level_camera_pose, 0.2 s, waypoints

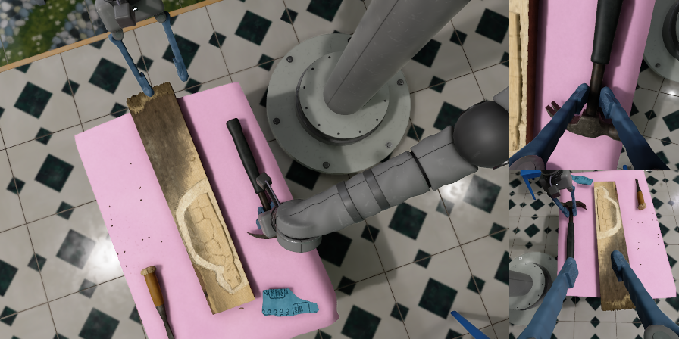R -169 699 248, 24 75 -62, -89 -8 -45, 54. L 36 950 3, -18 98 11, 92 13 37, 17. Camera 1453, 0 99 11, 100 0 0
R458675312524575438411492455054 L509737251482598511592513537017

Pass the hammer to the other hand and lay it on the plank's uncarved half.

R463676308 L508726251481597512592514537000
